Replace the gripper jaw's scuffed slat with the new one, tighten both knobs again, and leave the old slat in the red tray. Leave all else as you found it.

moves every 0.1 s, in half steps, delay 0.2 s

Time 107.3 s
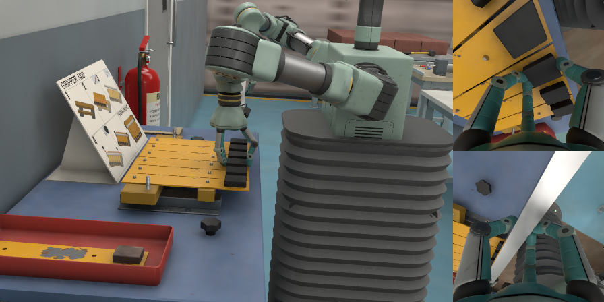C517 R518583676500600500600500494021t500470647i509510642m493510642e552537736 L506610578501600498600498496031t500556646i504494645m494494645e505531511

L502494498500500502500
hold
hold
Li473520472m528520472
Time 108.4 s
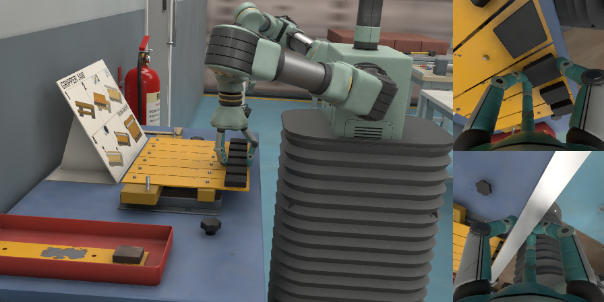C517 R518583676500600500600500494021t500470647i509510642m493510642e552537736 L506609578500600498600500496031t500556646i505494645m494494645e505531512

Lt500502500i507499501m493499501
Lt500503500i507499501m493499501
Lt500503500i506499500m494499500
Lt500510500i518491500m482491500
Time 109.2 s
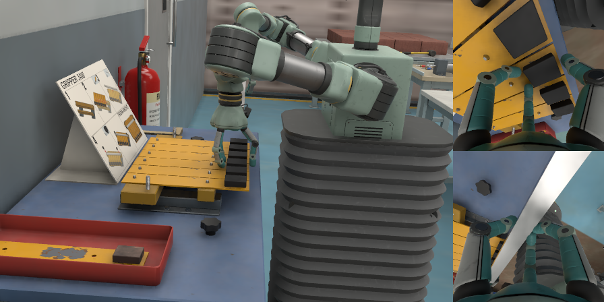C517 R518583676500600500600500494021t500470647i509510642m493510642e552537736 L506609578500600498600499496069t500569646i525485646m474485646e505531512

Lt500502499i518489497
Lt500499499i511494497m498499499
Lt500496500i508495498
Lt500493500
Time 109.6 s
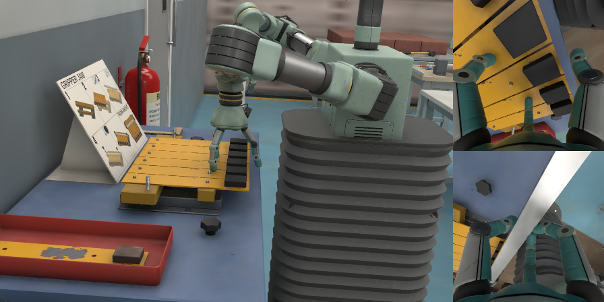C517 R518583676500600500600500494021t500470647i509510642m493510642e552537736 L506609578500600498600500496125t500581647i558467646m444469647e505531511

Lt500493500i505496499m501500500
Lt500493500
Lt500494500i504496499
Lt500494500i504496499
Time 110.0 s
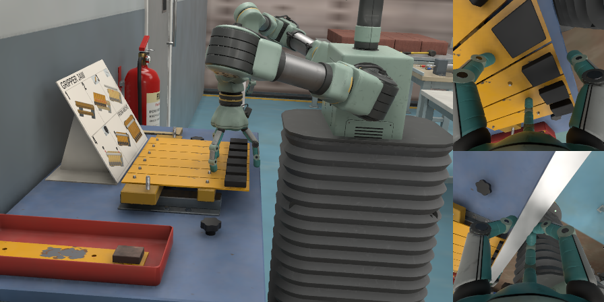C517 R518583676500600500600500495021t500470647i509510642m493510642e552537736 L506609578500600498600500496121t500574647i559467646m444468646e505531511

Lt500494500i503496499
Li503497499
hold
Li502497500
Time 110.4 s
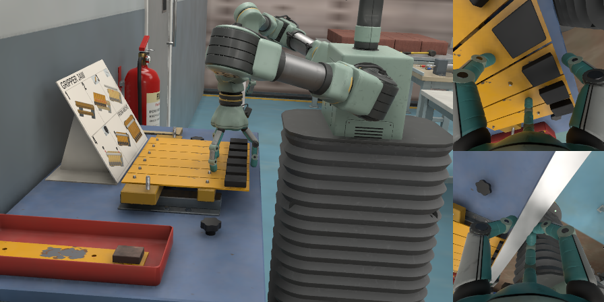C517 R518583676500600500600500494021t500470647i509510642m493510642e552537736 L506609578500600498600500496116t500566647i558467646m444468646e505531511

hold
Li502497500
Li501498500
hold
Li501498500
hold
R496494492 L502490498500500498500i500498500
R485496476 L500472498500500496500
R469496455 L498446494
R454496433 L496420486498500500500i499501500
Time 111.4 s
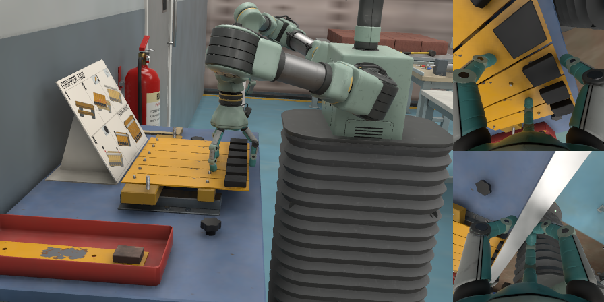C517 R518583676500600500600500494021t500470647i509510642m493510642e552537736 L506609578500600498600500495113t500564647i557467647m444468646e505531511

R439496414 L491412464496502506500t500493500i494505500m507504500
R427498400 L482422431492506516500t500488500i490507500m511506500
R419500390 L471446401487508522500i490507500m511506500
R415500385 L464468377483510528500t500494500i490506500m511506500e557498412
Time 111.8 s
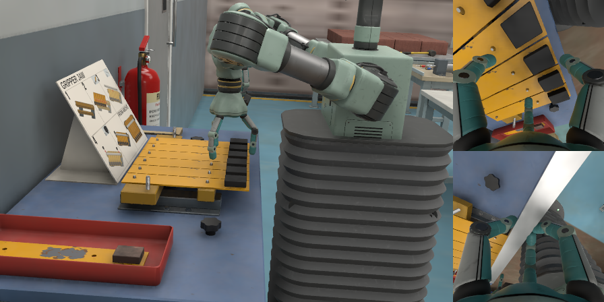C517 R509584665500600500600500495021t500470647i509510642m493510642e537535726 L504597575500600497600500495106t500561647i554468647m448470646e511521507

R414500381 L458484365483512530500t500497500i490506500m511506500
R413500383 L456490361481512531500t500496500i490506500m510506500
R413500383502500504500 L456492361481512531500t500494500i491505500m504502500
R415500385 L458492363481512531500t500490500i496503500m504502500
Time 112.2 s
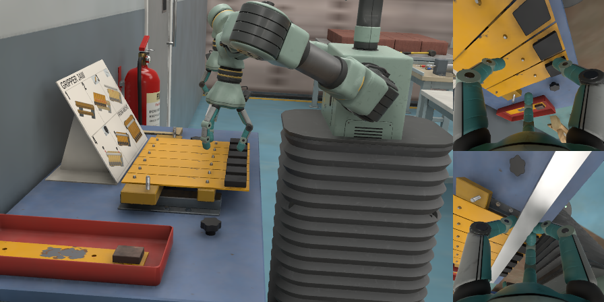C517 R497585649500600500600500495021t500470647i509510642m493510642e524534713 L499592558487599490599512489083t500552647i543475647m459477646e519520496

R415500385 L458492363481512531500t500498500i498501500
R415500387 L458492363481512531500t500490498i486508496m516509496
R417502385 L456494361481510531500t500495500i498501500m501500500
R426504382 L456494363481510531500t500489498i489506497m510506497
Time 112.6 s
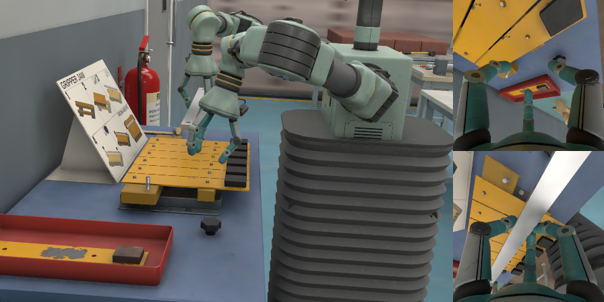C517 R482586630500600501600500495021t500470647i509510642m493510642e511533693 L491591535469593482594527481067t500544647i536480647m465480647e531527480

R440506374 L458492365481510531500t500500501i505497502m493496502
R458510369 L460492373483510530500i505497501
R476516371 L467492391485510528500
R487524384 L475494415487508522500
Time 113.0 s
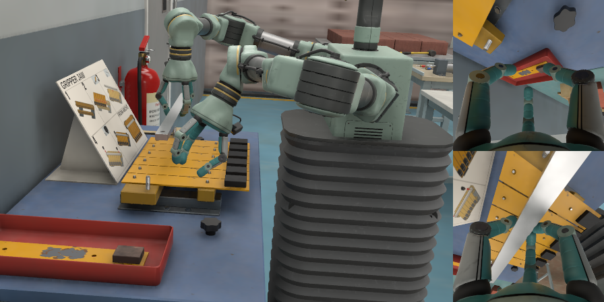C517 R469587610500600501600500494021t500470647i509510642m493510642e504533671 L482590512452585476587541471049t500536645i527484645m473485645e547539466

R495534410 L484494443490506516500
R500544448
R503548480
R502540498
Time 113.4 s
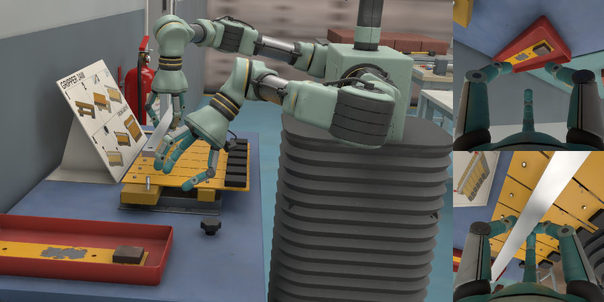C517 R466592590499600501600501495021t500470647i509510642m493510642e502536650 L477590496441576473579549464062t500539647i533481646m466481647e559548460

R504526502
R504510502
R504502500 L504496500
hold
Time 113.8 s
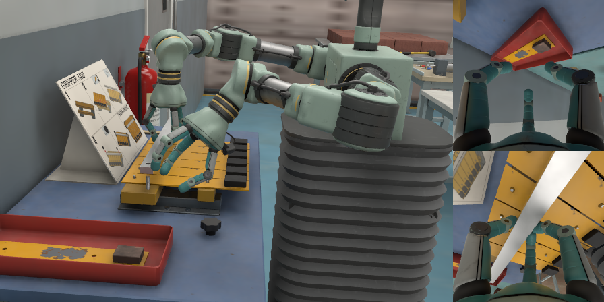C517 R465600587499600501600501494021t500470647i509510642m493510642e501541648 L476589495439574472578550463062t500539647i534480646m466480647e560549460

hold
hold
hold
R504492502
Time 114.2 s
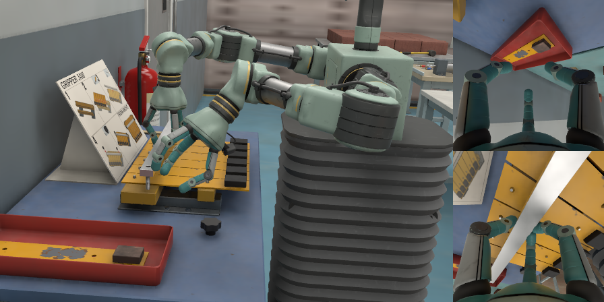C517 R465601587499600501600501495021t500470647i509510642m493510642e501542648 L476589494439574472578550463062t500539647i534480646m466480647e560549460

R504492504 L504496504
R504490506 L504494506
hold
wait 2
R504494502
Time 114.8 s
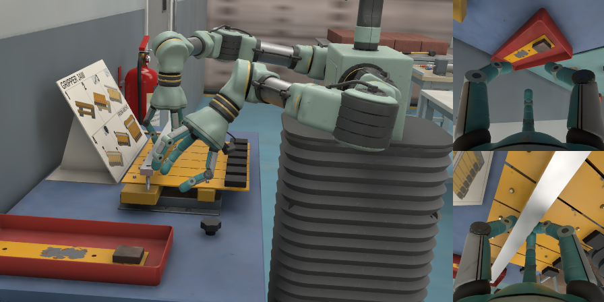C517 R466600587499600501600501495021t500470647i509510642m493510642e501542649 L476589495439574472578550463062t500539647i534480646m466480647e560549460

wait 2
R504498504
R504504504500502500500
R502508504
R502508502
R502504502
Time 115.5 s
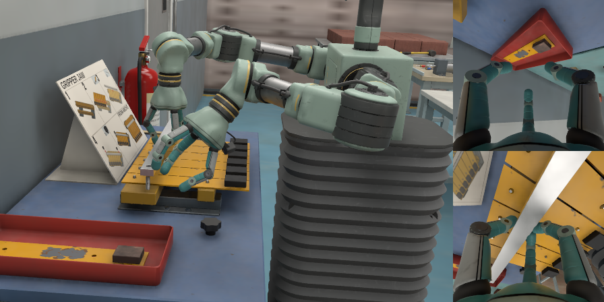C517 R466601588499600501600501494021t500470647i509510642m493510642e501542649 L476589495439574472578550463062t500539647i534480646m466480647e560549460

R504502502
R502500502
R500500502
R502500502
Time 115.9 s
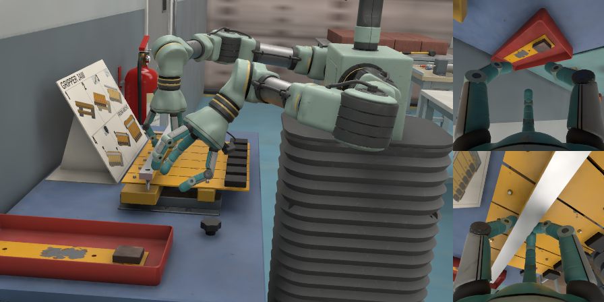C517 R466603588499600501600501494021t500470647i509510642m493510642e501544649 L476589495439574472578550463062t500539647i534480646m466480647e560549460

R508500502
R508500502
R506500502
R502500502
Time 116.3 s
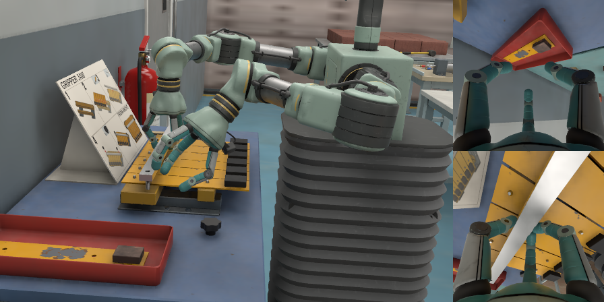C517 R465604588499600501600501494021t500470647i509510642m493510642e501544649 L476589495439574472578550463062t500539647i534480646m466480647e560549460

hold
hold
hold
R504500502
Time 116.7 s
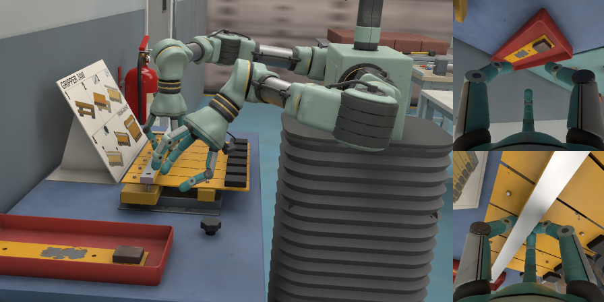C517 R466605588499600501600501494021t500470647i509510642m493510642e501545649 L476589495439574472578550463062t500539647i534480646m466480647e560549460

R502508502
R502516502498500500500
R502518502
R502518502
R502516502
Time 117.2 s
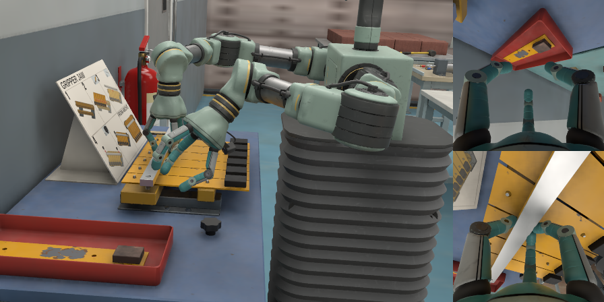C517 R466607588499600501600501494021t500470647i509510642m493510642e501546649 L477589495439574472578550463062t500539647i534480646m466480647e560549460

hold
hold
hold
hold
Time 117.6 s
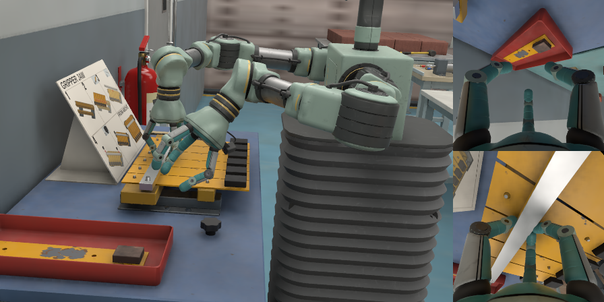C517 R465610588499600500600501494021t500471646i509510642m493510642e500548649 L477589495439574472578550463062t500539647i534480646m466480647e560549460

R502494502500500500500
hold
hold
hold
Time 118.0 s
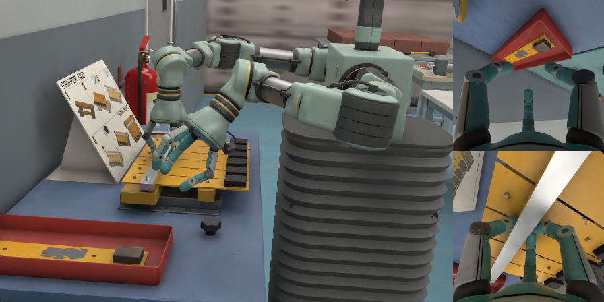C517 R465610588498600500600502494021t500471646i509510642m493510642e501548649 L477589495439574472578550463062t500539647i534480646m466480647e560549460

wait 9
R504496502t500533483i498482494m500481495
Rt500516494i498493498m500492498
Rt500499500i501500500m499500500
Rt500498500i502501500m498501500
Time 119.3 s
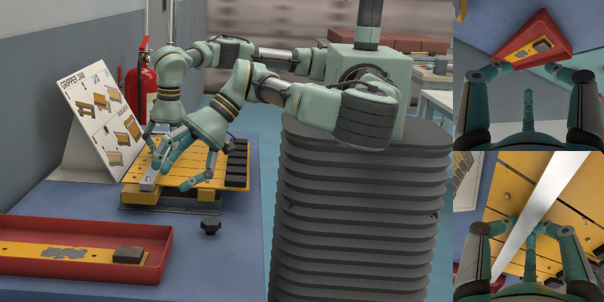C517 R465610588499600500600501494021t500471646i509510642m493510642e500548649 L477589495439574472578550463062t500539647i534480646m466480647e560549460

Rt500497500i503501500m497501500
Rt500497500i504501500m496501500
Rt500491500i516506503m482506503
Rt500491500i524509503m475510503
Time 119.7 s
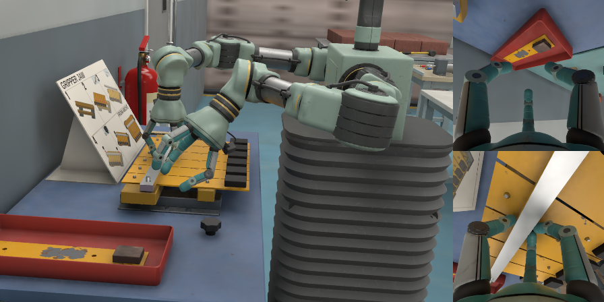C517 R465609588499600500600501494027t500467647i511512642m491513642e501548650 L477589495439574472578550463062t500539647i534480646m466480647e560549460

R502498502t500495500i519506503m479507503
Rt500501500i510503502m489503502
Rt500502500
Ri501500501
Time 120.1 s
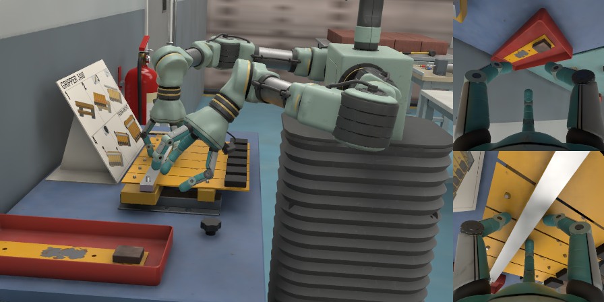C517 R465609588499600500600501494062t500460647i532519646m467520646e501548649 L477589495439574472578550463062t500539647i534480646m466480647e560549460

Rm499499500
Ri501500500
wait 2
Ri501500500
hold
R502500502
R502502502500500498500
Ri501500501
Ri502500501m500500501
hold
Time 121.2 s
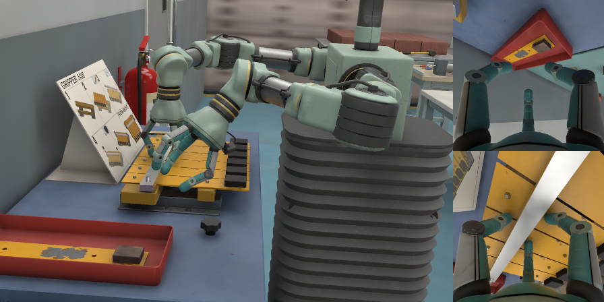C517 R465609588499600500600501494062t500461647i533519646m466519646e501548649 L477589495439574472578550463062t500539647i534480646m466480647e560549460

hold
R502484502m499501501 L506500506502500496500
R504466506500498502500 L508502508502500492500
R505442520500484502500i501501500m499501500 L514502512504502488500
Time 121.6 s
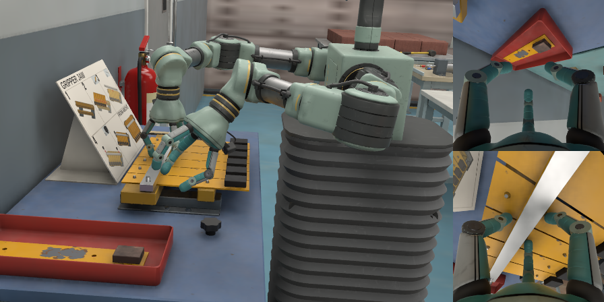C517 R465609587500600500600500494062t500461647i534519647m467519647e501548649 L477589495439574472578550463062t500539647i534480646m466480647e560549460

R511430538500468500500i499500500 L516502512504502486500
R516442563500446500500m500500499 L520506515506504484500
R520464583500432500500 L522508517509502482500
R521486593500420500500 L525512519509504478500
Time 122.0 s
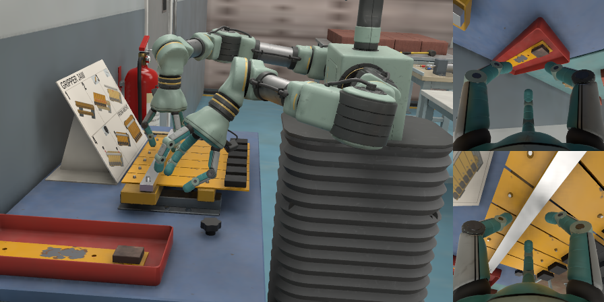C517 R466601591499600500600501504063t500461647i535520647m466520647e501543651 L478590496444579474581546464062t500539647i534480646m466480647e559548460

R521492599500418500500 L527512521509504476500
R523496597500416498500 L529514523511504474500
R523494597500416498500 L531514523511504472500
R523496597500416498500 L531514523511504470500
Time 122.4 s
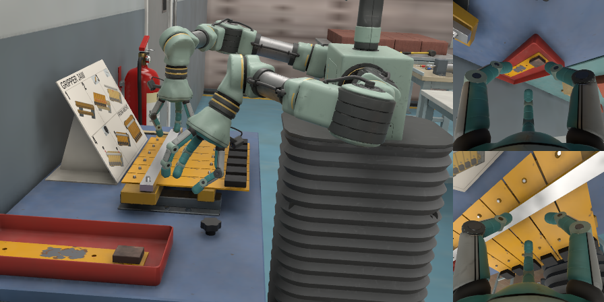C517 R469598605499600500589501546063t500461647i534519647m466520646e502538666 L482593499454586479585537464062t500539647i534480646m466480647e558547460

R521494597500416500500 L531514523511504470500
R521496599500416500500 L531516525511504470500
R521494599500416500500 L531516525513504470500
R523496599502416500500 L531516523513506470500
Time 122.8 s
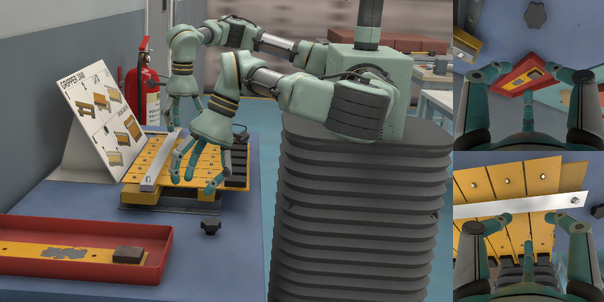C517 R472598621500600500558500582063t500461647i534519647m466520646e506536681 L488596503468594486590525464062t500539647i534480646m466480647e556546461

R523496597502416500500 L531518523513506470500
R523494597502414500500 L531520523511504470500
R521496597500414500500 L529522523511504472500
R521494599500416500500 L525526521509504476500
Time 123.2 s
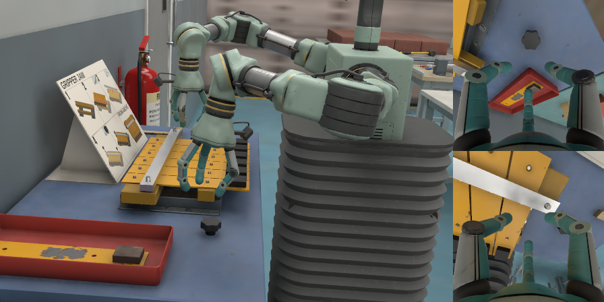C517 R475598637499600500514500599063t500461647i534519647m466520646e512533695 L493599507484598494592513462062t500539647i534480646m466480647e554545462

R521496597500416498500 L520530517507504482500
R523494597500416498500 L514534510504502488500
R521498595500416500500 L510536506
R521512593500420500500 L506534502502500496500
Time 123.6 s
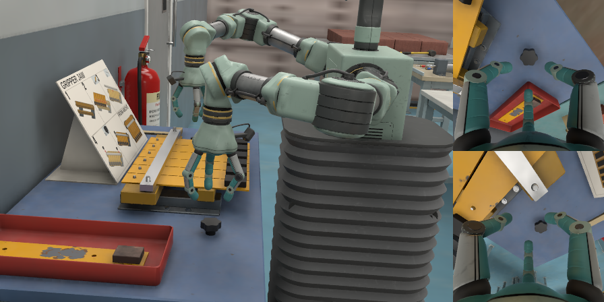C517 R478597653500600500466500594063t500461647i534519647m466520646e520531707 L497604510497600499592503461062t500539647i534480646m466480647e551545463

R519532585502426500500 L504530502
R514558562502446500500 L502526502
R509578536 L502522502
R506578514500488500500 L502518502
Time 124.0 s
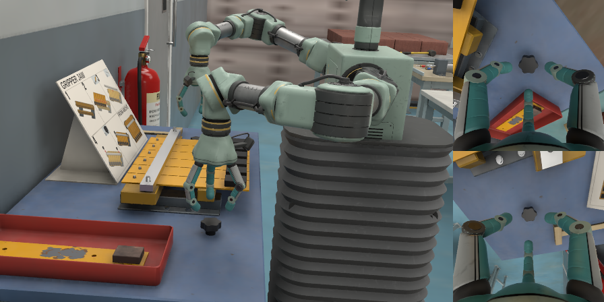C517 R481600667500600500429500570063t500461647i534519647m466520646e529531717 L498610511499600500592501461062t500539647i534480646m466480647e550547463

R504566504 L500512500
R502538500 L502506500
R502518500
hold
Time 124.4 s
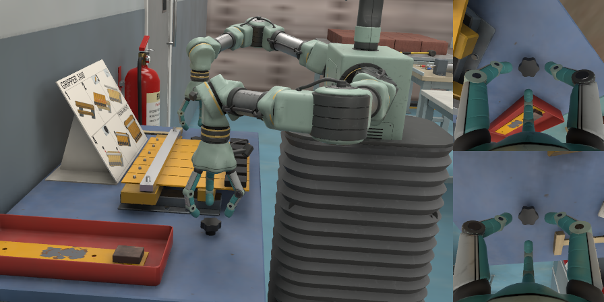C517 R482612670500600500423500564063t500461647i534519647m466520646e530538720 L497614511499600500592501461062t500539647i534480646m466480647e550548463

hold
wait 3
L500498500
R502498498
hold
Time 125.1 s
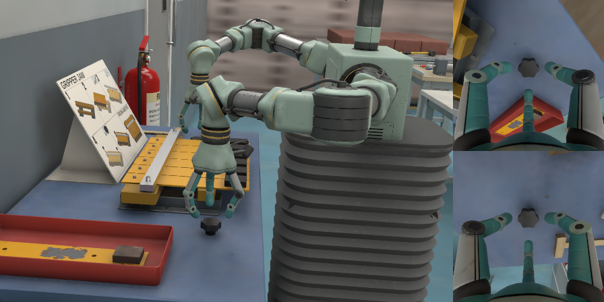C517 R482614670500600500423500564063t500461647i534519647m466520646e529539720 L497614511499600500592501461062t500539647i534480646m466480647e550549463

L502498500
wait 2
R502510498 L502510500
R500524496 L502522498
R500534496 L502534498
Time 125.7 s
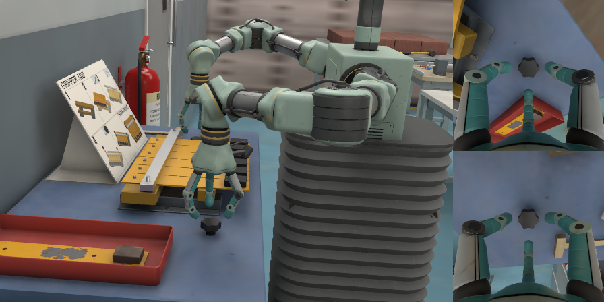C517 R481614670500600500423500564063t500461647i534519647m466520646e529539720 L497614510499600500592501461062t500539647i534480646m466480647e550549463

R500536498 L502534500
R502532500 L502532500
R502528500 L502526502
R502516500 L502516500
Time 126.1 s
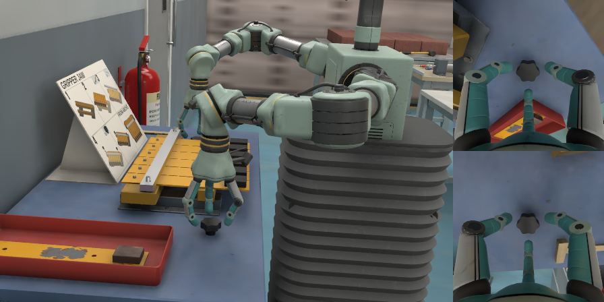C517 R481618669500600500423500564063t500461647i534519647m466520646e528542720 L497619510499600500592501461062t500539647i534480646m466480647e550550463

R502508500 L502508502
hold
Rt500504500i495498499m503498500 Lt500496500i497502500m504502500
Rt500512500i489494499m510494500 Lt500488500i490506500m511506500
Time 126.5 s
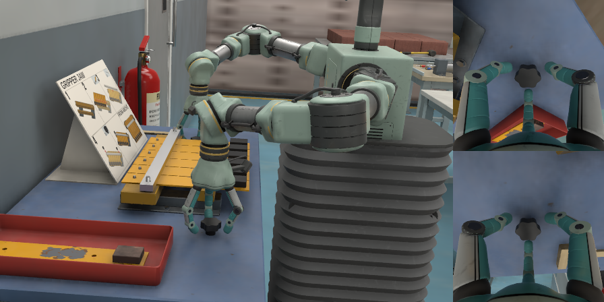C517 R481622669500600500423500564063t500461647i534519647m466520646e527544719 L497623510499600500592501461062t500539647i534480646m466480647e549552463

Rt500512500i489494500m510494500 Lt500488500m511506500
Rt500512500i490494500m510494500 Lt500488500i490506500m511507500
Rt500505500i496497500m509495500 Lt500497499i497502499m504503498
Rt500501500i495497500m501500500 Lt500489495i487508494m514508493
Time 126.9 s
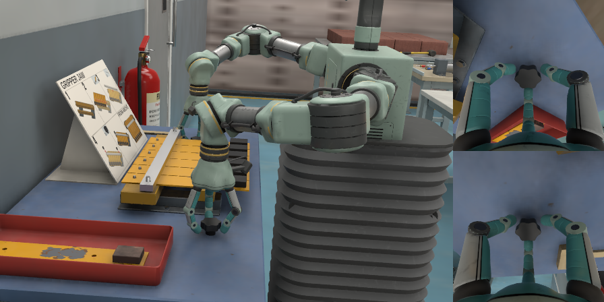C517 R481622669500600500423500564044t500471647i526515647m473515647e527544719 L497623510499600500592501461044t500529647i527485646m474485647e549552463

Rt500507498i492496497m507496497 Lt500481491i477514487m522513487
Rt500518492i479489489m519488489 Lt500480491i476514487m522513487
Rt500524488i473485483m528483483 Lm522512488
Rt500518491i479488488m522487488 L502496500
